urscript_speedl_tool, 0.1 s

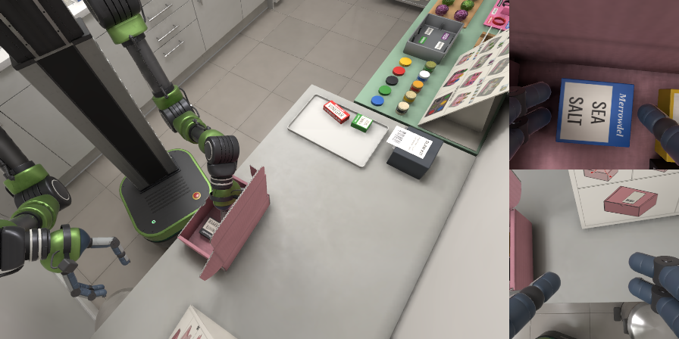R -374 630 110, 45 84 -29, -57 2 -82, 56, tips 0 -37 145, 12 36 146, -12 36 146. L -106 818 308, 33 92 -21, -54 0 -84, 71, tips 0 45 145, 12 -43 146, -12 -43 146. Base. Camera 844, -8 87 49, 100 9 0

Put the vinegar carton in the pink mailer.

speedl(in_tool([0.000, 0.000, 0.000, 0.00, 0.00, 0.00]), a=5) # right
rq_move(143) # right
set_thumb([0.000, 0.000, 0.000]) # right
set_index([0.000, 0.000, 0.000]) # right
set_middle([0.000, 0.000, 0.000]) # right
speedl(in_tool([0.023, -0.002, -0.066, 0.00, 0.00, 0.00]), a=5) # left
rq_move(109) # left
set_thumb([0.000, 0.000, 0.000]) # left
set_index([0.000, 0.000, 0.000]) # left
set_middle([0.000, 0.000, 0.000]) # left
set_base([0.000, 0.000, 0.00])
